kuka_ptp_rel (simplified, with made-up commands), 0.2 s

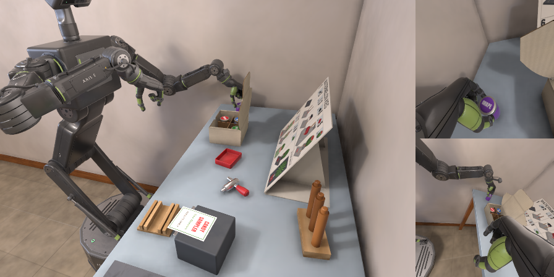R joints 87 52 -73 119 96 -66 11, 399 -89 216, -12 7 -99, 52 85 0, 31, tips 16 15 124, 15 78 125, 7 44 75, -10 40 66, -22 40 59. L joints 38 25 -7 79 16 -77 41, 631 356 55, 15 -22 -96, -82 -57 1, 24, tips 15 -19 124, 16 -73 125, 6 -44 67, -10 -40 60, -21 -40 54. Torso joints 448. Base. Camera 896 -824 571, -31 80 -51, 94 33 -5

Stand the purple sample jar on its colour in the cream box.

R: PTP_REL {A1 0.00, A2 0.04, A3 0.01, A4 0.05, A5 0.00, A6 0.01, A7 0.02}
R: GRIP(31.1)
L: PTP_REL {A1 2.21, A2 0.39, A3 0.08, A4 1.61, A5 0.63, A6 -3.75, A7 -0.30}
L: GRIP(9.3)
L: SET_middle({middle_x 0.0, middle_y -0.1, middle_z -2.5})
L: SET_ring({ring_x 0.1, ring_y -0.4, ring_z -1.3})
L: SET_little({little_x -0.4, little_y -1.0, little_z -1.5})
